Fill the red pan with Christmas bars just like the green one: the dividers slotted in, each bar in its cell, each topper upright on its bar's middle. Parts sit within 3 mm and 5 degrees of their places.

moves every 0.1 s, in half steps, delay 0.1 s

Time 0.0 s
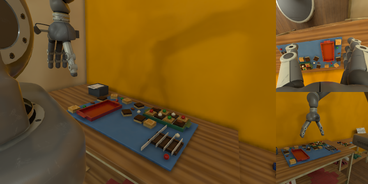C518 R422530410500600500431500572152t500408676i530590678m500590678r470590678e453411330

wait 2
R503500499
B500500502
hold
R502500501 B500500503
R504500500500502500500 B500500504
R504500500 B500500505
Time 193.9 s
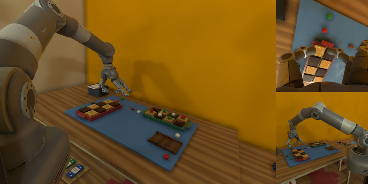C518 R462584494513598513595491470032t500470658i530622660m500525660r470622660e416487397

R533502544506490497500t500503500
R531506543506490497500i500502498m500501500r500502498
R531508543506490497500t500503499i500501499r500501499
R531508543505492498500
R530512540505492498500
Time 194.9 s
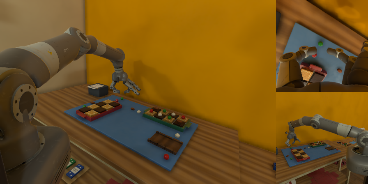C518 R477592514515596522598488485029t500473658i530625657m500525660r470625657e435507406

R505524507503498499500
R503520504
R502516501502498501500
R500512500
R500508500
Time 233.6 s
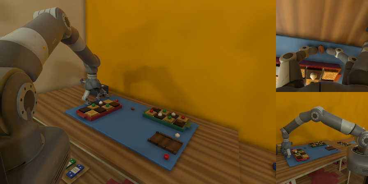C518 R429604489501600502548498588026t500474657i530625657m500524660r470625657e419490400

Rt500504501m500496500
Rm500495500
Rt500504500m500495500
Rt500503500m500495500
Rt500503500m500495500
Rm500495500
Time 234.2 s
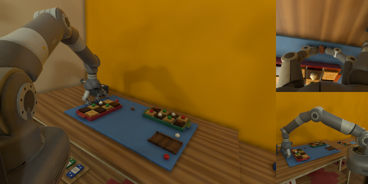C518 R429604489501600502548498588016t500478657i530625657m500518660r470625657e419490400

Rt500499500i500499501m500499499r500499501
Rt500499499i500494505m500498498r500496503
Rt500501499i500493506m500496498r500495505
Ri500492506r500494505
R501502498i500492506m500497499r500492506
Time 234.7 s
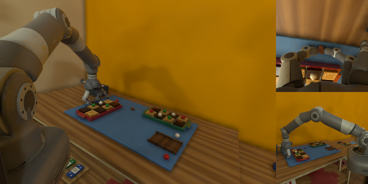C518 R429604489501600502548498588014t500478657i530618662m500516660r470620661e419491400

hold
Ri500495503
Ri500497502r500494504
R500498500
R500494500
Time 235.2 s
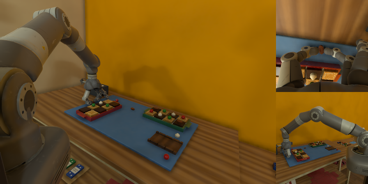C518 R429604489501600502548497588014t500478657i530611667m500516660r470615664e419490399

R498490499
R501488498
R500488500
R500490500
hold
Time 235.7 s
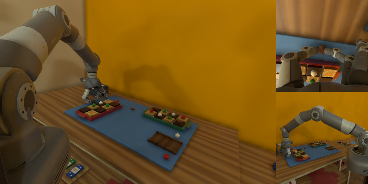C518 R429601489501600502548498588014t500478657i530611667m500516660r470611667e419489399

hold
hold
R503484499500498500500
R503466495500492500500
R505460482500480500500
R509462468500468500500
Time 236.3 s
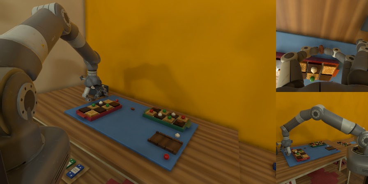C518 R429596487501600502543498590014t500478657i530611667m500516660r470611667e420484396

R510468458500460500500
R510476450500454500500
R509484448498450499500
R506490448498450499500
R503494449498450499500
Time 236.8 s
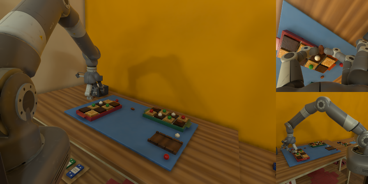C518 R432589475500600503501497600014t500478657i530611667m500516660r470611667e424469387

R503496449497450501500
R501498450499452502500
R497500448500452500500
R494500446498450499500
R491502447498452499500
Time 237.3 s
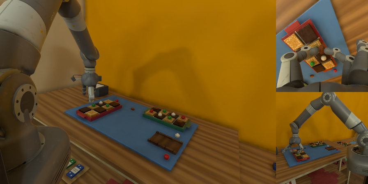C518 R432589460499600502454497589014t500478657i530611667m500516660r470611667e430459379

R489506450500460500500
R487510454500466500500
R490518469497476501500
R494522485497488501500
R498518495
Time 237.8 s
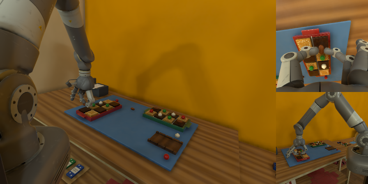C518 R429592449498600502428498569014t500478657i530611667m500516660r470611667e432456375

R499506497500500500500
R500500500
R499500502500500500500
hold
R500500500
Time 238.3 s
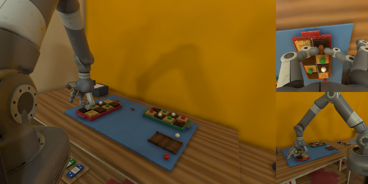C518 R429593448498600501427498568014t500478657i530611667m500516660r470611667e432456376

hold
hold
R500506500
R500510500
R500510500500498500500
R500508500
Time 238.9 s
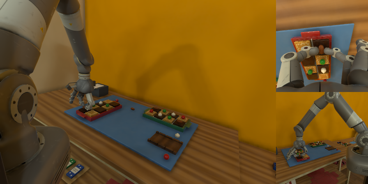C518 R429595448498600501427498568014t500478657i530611667m500516660r470611667e432457377

R500508500
hold
R500502500
hold
R498502499
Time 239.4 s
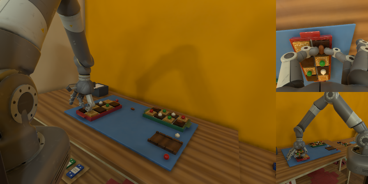C518 R429596449498600501427498568014t500478657i530611667m500516660r470611667e432457378

hold
R500500500
hold
Rm500499500
Rt500501500
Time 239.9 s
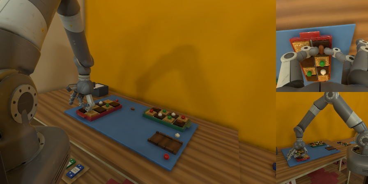C518 R428596449498600501427498568014t500478657i530611667m500516660r470611667e432457378

Rt500499500m500501500
Rt500497500m500502500
Rt500496500m500503500
Rt500496500m500504499
Rt500497500
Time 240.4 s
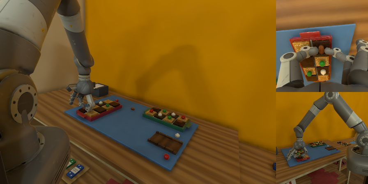C518 R428596449498600501427498568019t500476657i530611667m500518660r470611667e432457378

Rt500497500m500502500
hold
Rt500499500
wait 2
R500482500t500498501i500506496m500504500r500506496
R504466505i500510493r500509493
